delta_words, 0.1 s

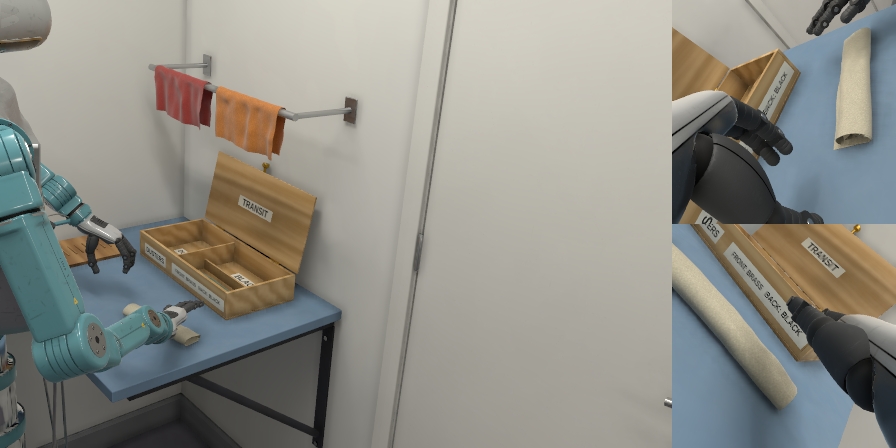R -281 861 1411, 13 91 39, 27 -41 87, 30, tips 56 104 74, 27 144 97, 5 154 102. L -490 786 1613, 12 99 0, -99 12 -3, 58, tips 15 -11 124, 21 -83 126, 4 -83 125. Base. Camera 1675, 3 36 93, 100 -9 0

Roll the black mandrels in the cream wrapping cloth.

R right 7 up 7 near 26 cw 1 close 1t500500499i500500500m500499500 L right 16 near 6 ccw 6 tipleft 1 open 1t500500500i500500500m500500500 B500500500
